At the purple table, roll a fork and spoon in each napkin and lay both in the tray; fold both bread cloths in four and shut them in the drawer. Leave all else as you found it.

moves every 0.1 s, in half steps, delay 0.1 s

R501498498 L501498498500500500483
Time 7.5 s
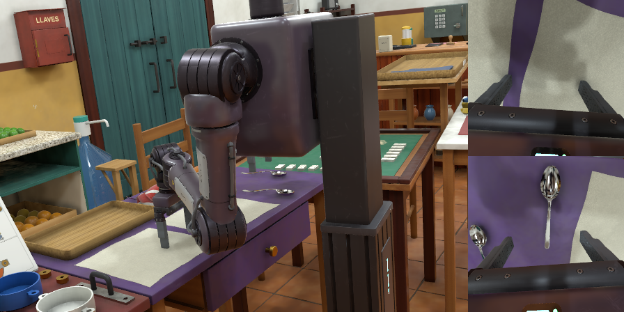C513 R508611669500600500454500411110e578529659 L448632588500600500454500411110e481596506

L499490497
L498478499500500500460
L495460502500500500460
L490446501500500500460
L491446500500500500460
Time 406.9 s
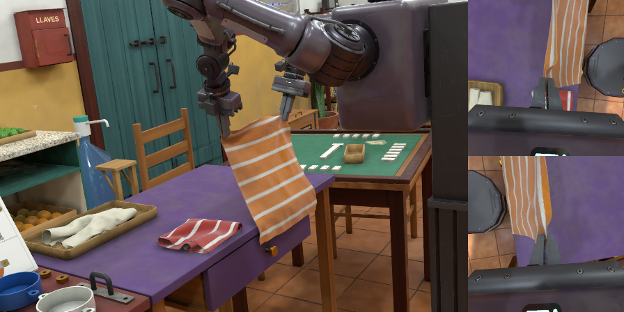C513 R526579679466593486421480558002e623501686 L483574619504593536579519442002e479483523

R467512522499500497500 L464514525499500497500
R465512522 L464514524
R465512522498500499500 L462514523
R467512522 L462514523500500500500e493524533
R467510522500500500500 L464512525e491530533
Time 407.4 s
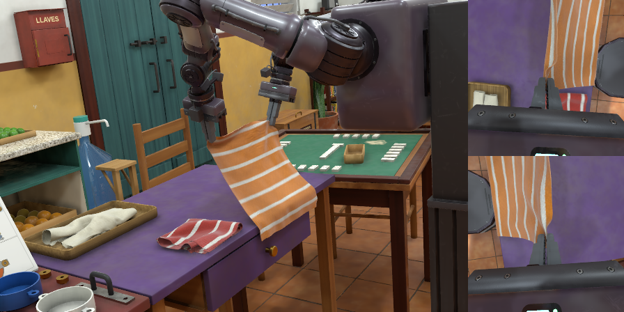C513 R518583685468593485421482558002e613500687 L473578626505593536580518442002e478486530

R467510522 L464512525e492526535
R467510522 L462512523
R467510522 L465512522
R470508519 L467512520500500500500
R478506514 L475508517
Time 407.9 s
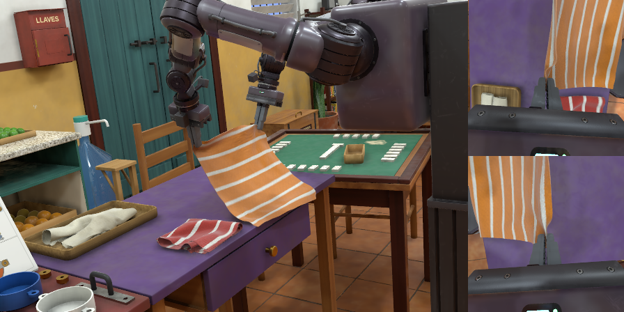C513 R507587693468594484421483558002e600501686 L462582634505593535580517442002e477492540

R487504508 L484504509
R495500502 L493500502
hold
hold
hold
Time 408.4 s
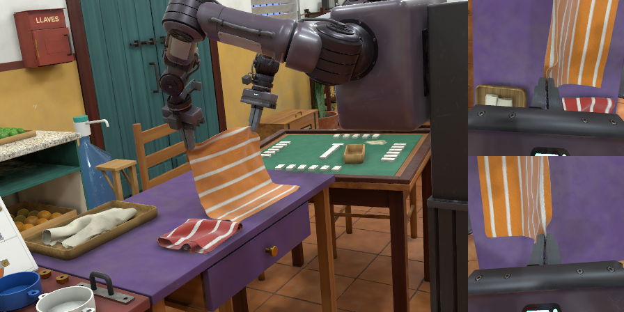C513 R504588695468593485421482558002e598502686 L458583636505593535580517442002e477493542

R501498498
hold
hold
R501506496502500501500 L501508496501500503500
R502516494 L499518496
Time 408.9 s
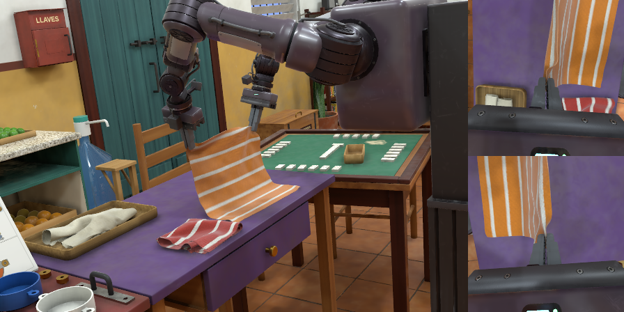C513 R504588695468593485421482558002e598502686 L458583636505593535580517442002e477493542

R500530494503500503500 L499528496502500505500
R498540493506500506500 L498536495504500508500
R503542491507500509500 L501542492506500508500e489530494
R508540488507500509500 L508542488507500509500e485538482
R513536486507500511500 L516538484509500512500e486532478
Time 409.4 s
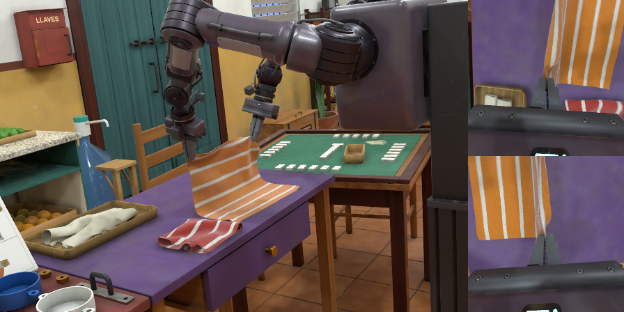C513 R504598694463592489422475557002e601507687 L458594635500592539578524443002e474500539

R519532483508500513500 L522534480508500513500
R520528484510500514500 L526532480510500514500
R522528485510500514500 L528532480511500512500e490530473
R523528483510500514500 L527534478511500512500e489540471
R523528483510498514500 L527532478510500514500e491536476
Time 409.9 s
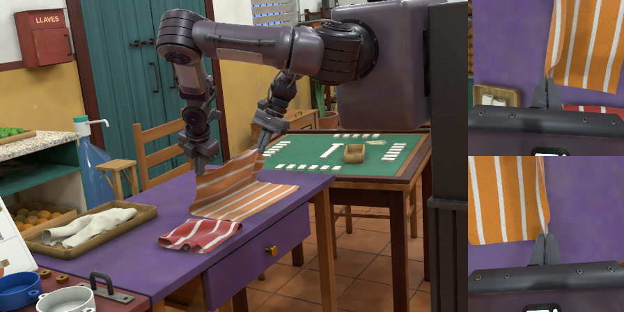C513 R509606690453588496425463555002e609512689 L464602631490588546575537445002e472504533

R524526481508500513500e535526502 L527530478508500513500
R524524481509500512500e534528501 L529530478509500512500e495532483
R525524483511500512500 L529530478511500512500e495544473
R525524483510500514500 L529530476511500512500e495542477
R524524481508500513500 L529530478509500512500e498540482
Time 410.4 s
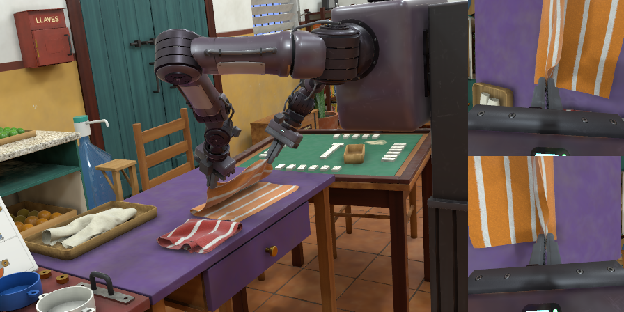C513 R515614686443582504430449551002e620518689 L471612626479582554569551449002e470514525

R526524479509500512500 L529530478509500512500e499544478
R526526480507500511500 L529530478509500512500e500540481
R526524481507500511500 L527530478507500511500
R526526481507500509500 L529532478507500509500
R523524483506500508500e515528495 L526528481507500509500
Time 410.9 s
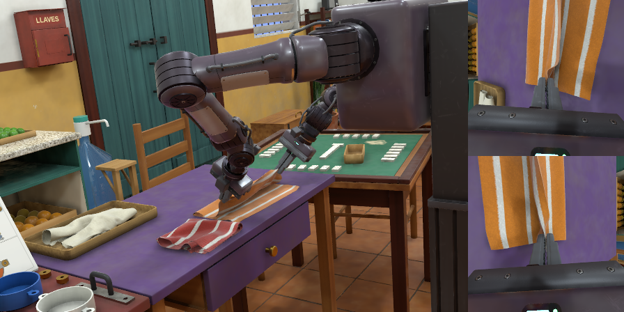C513 R522622680434574510437437546002e628524688 L480621619470574560563563454002e470525520

R518518485504500508500 L519520483504500506500
R514510490504500506500 L515514488502500505500
R506502494 L506506494
L503502497
hold
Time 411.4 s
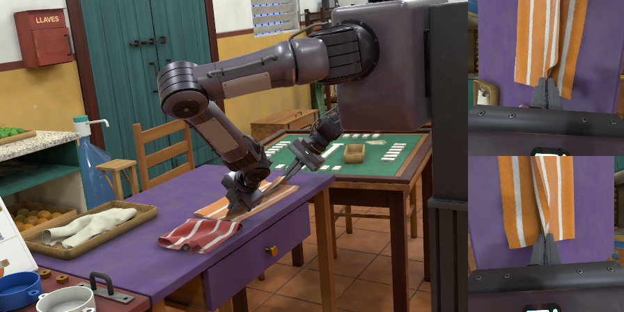C513 R526626678430571513440433544002e630527687 L484626616467571562560567456002e471528521

hold
hold
hold
hold
L500498500
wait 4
R504502495 L504502495
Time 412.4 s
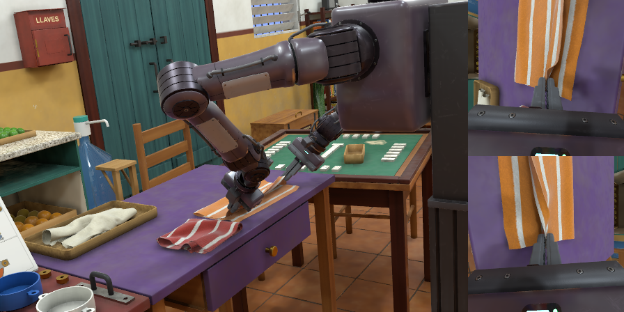C513 R526626678430571513440433544002e630527687 L484626617467571562560567456002e470528521

R509506493497502501500 L508506490
R512510489496504501500 L513510488
R515512488496504501500 L513512486
R512510489496502501500 L513510488
R509508493 L510508491
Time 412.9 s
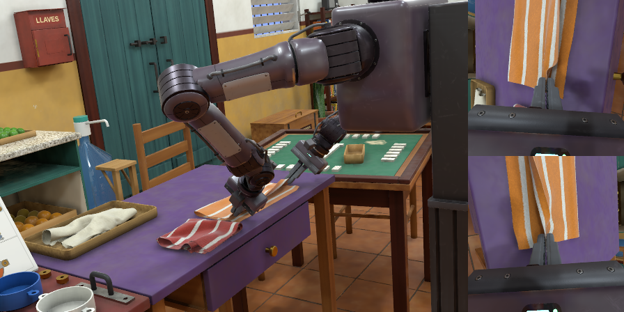C513 R528628676430571512441434547002e631528686 L486628614467571562560567456002e471530521

R506504496 L506504494
R503500497500502500500 L503500497500498500500
hold
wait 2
R501498498500500500512 L499498496500500500513
hold
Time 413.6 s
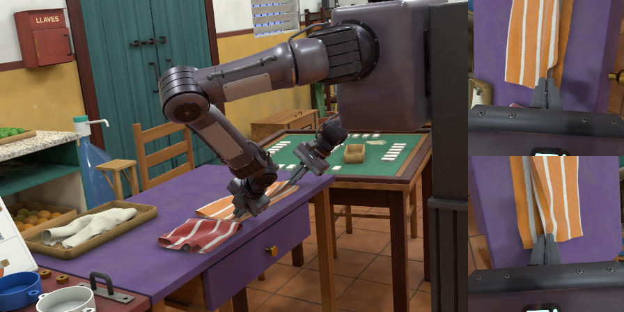C513 R529629675431571512442435548002e631528686 L487629614466571562560567456002e471531521

L501500498
hold
hold
hold
hold
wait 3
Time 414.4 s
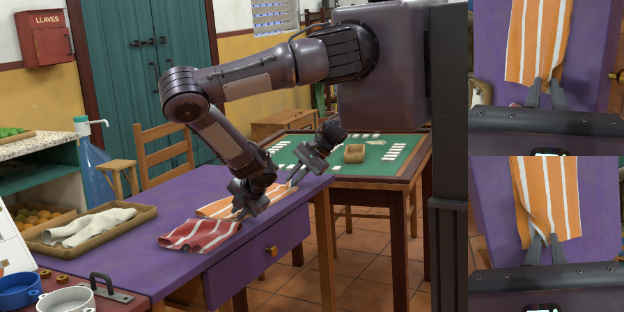C513 R529629675431571512442435548014e631528686 L487629614466571562560567456015e471531521

R506500494497502501500 L504498495
R512500491496504501500 L508498490503500499500
R520498486494506500500 L512496485503498499500
R527498484493508502500e526504492 L515496482501496496500
R527496482491508501500e529504491 L517496481
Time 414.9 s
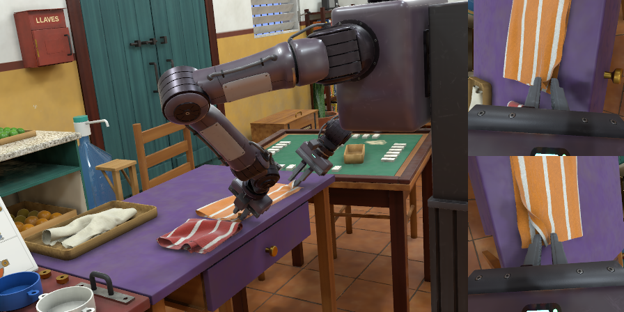C513 R532629673431571512444436553014e633528686 L489629612467571562561567458015e471531520

R529496483491510501500 L517496481503498497500
R527494482490510503500 L515494480503496497500
R526492481490510503500 L515490480501496496500
R518484485490512499500 L513486481500494494500e504502472
R512478491489514496500 L507478481499492491500e508504454
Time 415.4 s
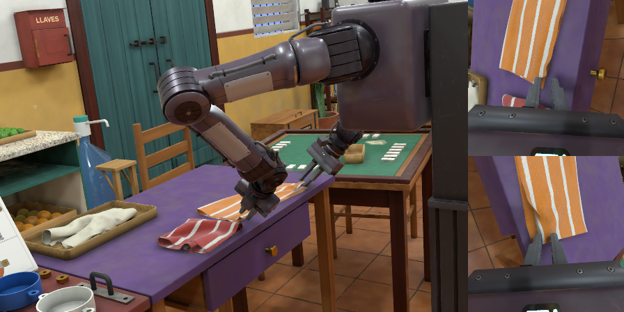C513 R540628668431571512451441564014e641528683 L493627607467571562565565461015e471531516

R508472496489514494500 L502474482498490489500
R506470496488514492500 L501472484498490487500
R506470496488514492500 L503470484498490487500
R507468498489514494500 L503470484498490487500
R506470496489514494500 L501472485498490489500
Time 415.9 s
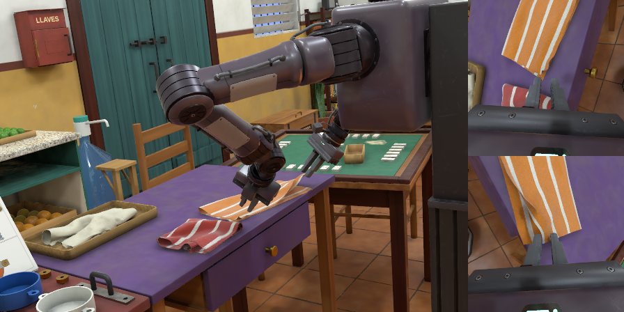C513 R541619668437577513458453577014e647525680 L494619602471576557577555467015e473528504

R506474496490512492500 L501474485497492490500
R503478497491508495500 L502480488499494491500
R503486497495506496500 L501486492498494493500
R503492499 L502492494
hold
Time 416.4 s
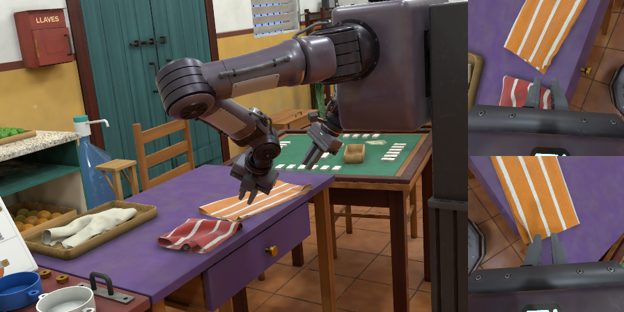C513 R542614667442580513462459583014e648523680 L494614599473580554583548471015e474526501

hold
hold
R493498491496506499503 L498498493501496498503
R484498486492510497500 L495494490501492496500
R471500479491516495500 L491492482502488494500
R462500474489522490500 L487488476503482492506
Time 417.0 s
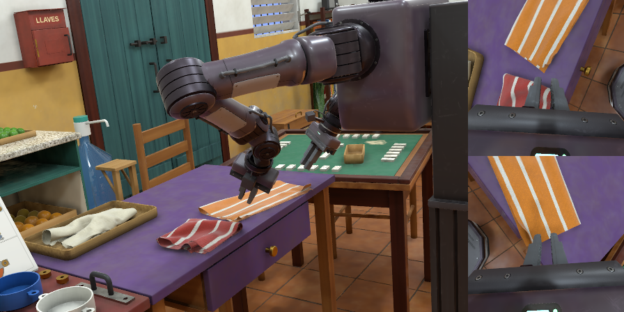C513 R541614666443581512465462586014e645524681 L494613598472580553584547473015e474525500

R457498470487524489500 L484486473503478491500
R457498470486526491500 L486486474503478491500
R457498470486528491500e394496518 L486488472503478491500
R457498470487528489500e389496510 L486486472503478491504
R456498468485528488503 L486486472501480490500
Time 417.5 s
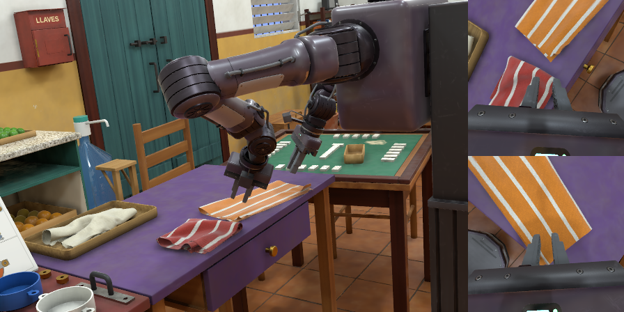C513 R529614659454587514484476596017e620525689 L490610592469581550591540492021e477524492

R456498468484528490500 L488486473501480490500
R458498468486526491500 L488486475503478491500
R458498468486526491504 L488486475503478491504
R458498468484528490500 L488486473501478490500
R456500468487528489500 L486486472501478490503
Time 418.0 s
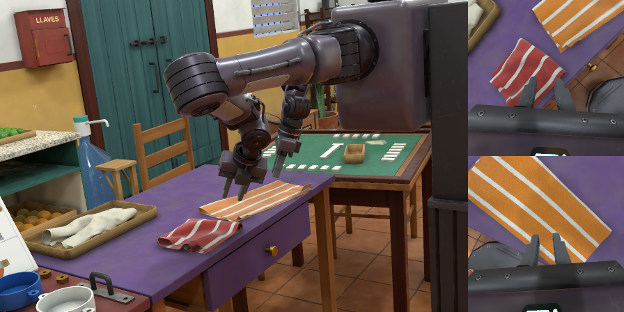C513 R516614650466593512507490599021e595526687 L485607585467583545594531512029e481522485

R456504468489526490500 L486490472503476491500
R455508465491526490500 L485490471503474491503
R455512465493526489500 L483490469505474491500
R453516465495526490503 L481492468505472491504
R454518463495526490500e424506444 L482494466505470491500
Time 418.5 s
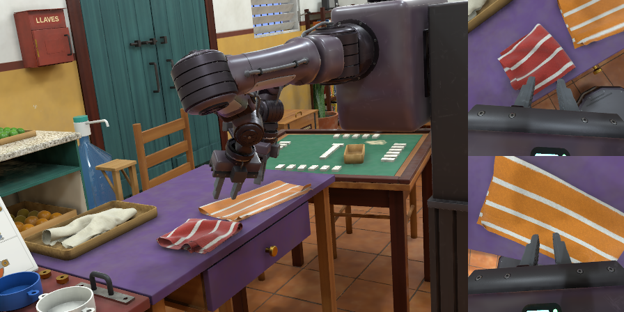C513 R503616641479597509532499595021e574529678 L481604577465585540591521535035e485521478

R453520465496526488504e422490437 L481492468505470491503
R451518466498526489500e427496430 L484492467505470491500
R452518466498526489500 L484494467505470491504
R453518465495526490500 L483494469505470491500
R453518465495526490500 L483492469505472491503
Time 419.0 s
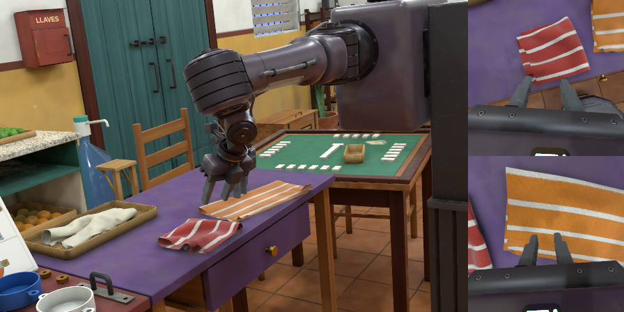C513 R489622631493599509555497583025e554530661 L475602567462586534578510561046e491521472

R456518468497524490500 L483492469505472491500
R460516469497522490503 L485494469505474491500
R471514475498518493500 L489494477505480493500
R480506485499514496500 L495496485501486496500
R491500495 L500496494
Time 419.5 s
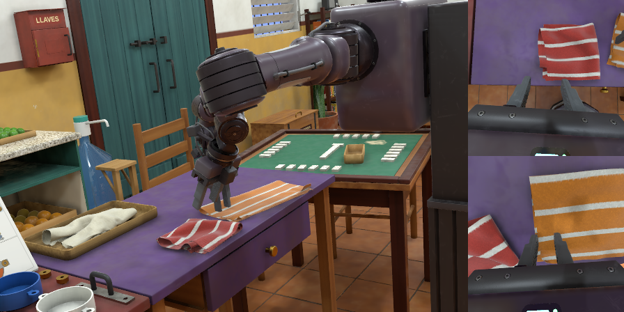C513 R476628621505600505572493569025e540535631 L470601559462588528560500580049e496521467

R499496502499502502503 L502498501500498500500
R505498504
hold
hold
hold
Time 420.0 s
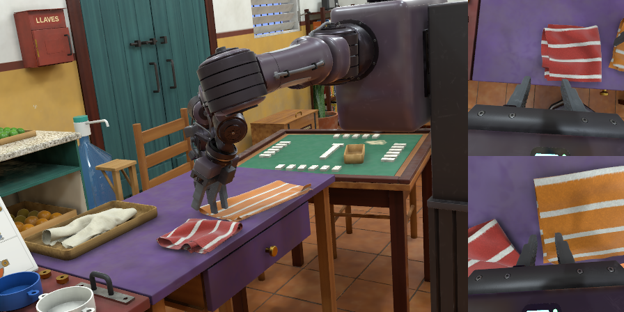C513 R475627622505600505574493567028e540535630 L469601559462588527559500581049e496521467

hold
hold
hold
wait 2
R508498503 L504498501
R509498503
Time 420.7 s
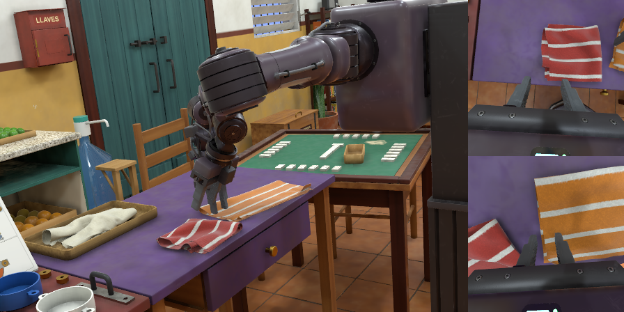C513 R475627621504600505574493567028e540535630 L469601558462588527559500581049e496521467

hold
L504498501
hold
hold
hold
R506496502e496498492 L504504501e497506501
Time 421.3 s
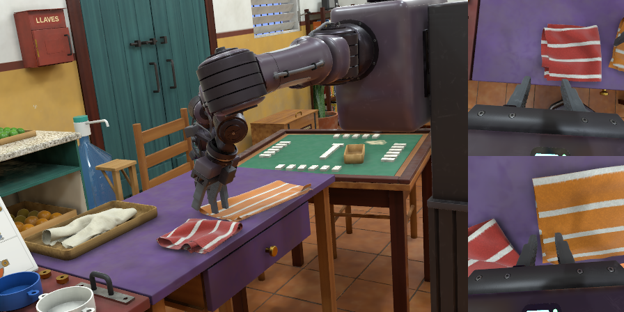C513 R475627622504600505574493567028e541535632 L470601559462588527559500581049e496521467

Re496502499 L504514501e497516501
R504496501500500500500e497510503 L502522501e499524502
Re499516504 L500526500e500530500
Re498516506 L502530501e500534500
Re498518506 L504534501e499538502
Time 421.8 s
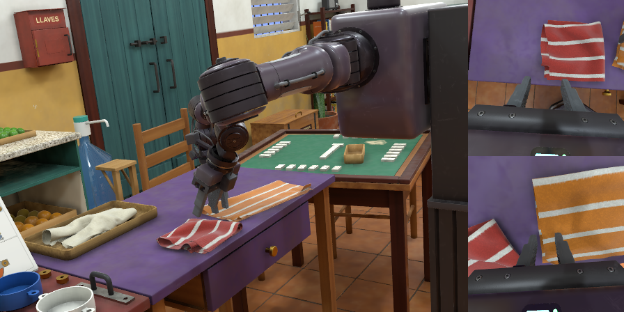C513 R475627622505600505574493567028e541536634 L470606559462588527559500581049e496526467

Re498518506 L504534501e497538501
Re499518504 L502534501e499538502
R504498499e497518501 L502532501e500536500
Re498516499 L503530499e500532500
R504498499e499510497 L503524499e499526502
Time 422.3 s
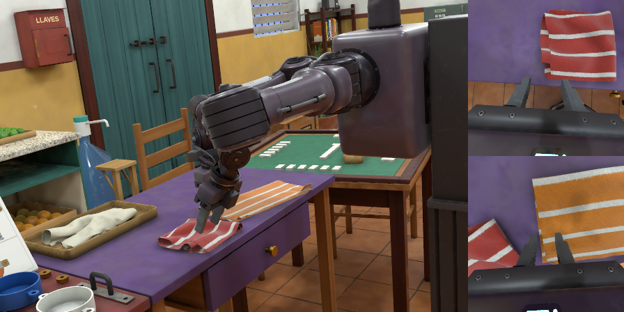C513 R475627622505600505574493567028e541541637 L470616559462588528559500581049e496536467

Re498506495 L504518501e497520501
L504510501e497512501
hold
hold
hold
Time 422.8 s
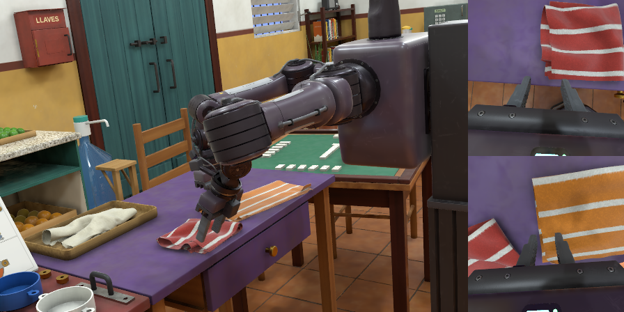C513 R475627622505600505574493567028e541542638 L470620559462588527559500581049e496541467

R504504499 L502500501
R504508499
R504510501e493498489
R502512501500498500503e493496485
R503510499e494500487
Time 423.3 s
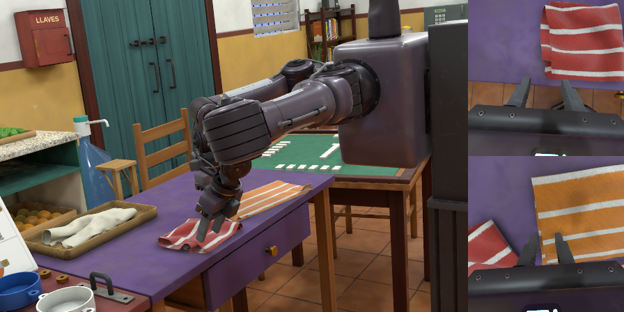C513 R475629622505600505573493568028e541542637 L470621559462588527559500581049e496541467

R504506501e497500490
R504502501
hold
R504500499
hold
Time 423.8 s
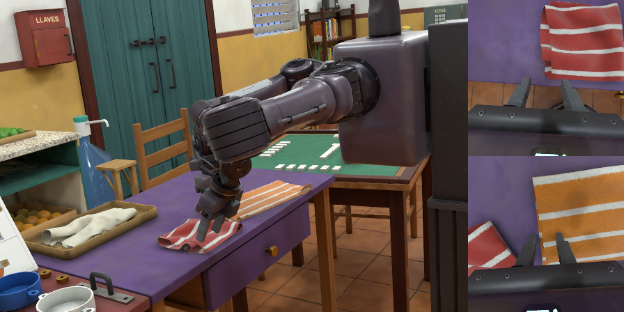C513 R475631622505600505573493568031e540542636 L470621559462588527559500581049e496540467

hold
hold
R504502501
R506504502
R506502500498500499500
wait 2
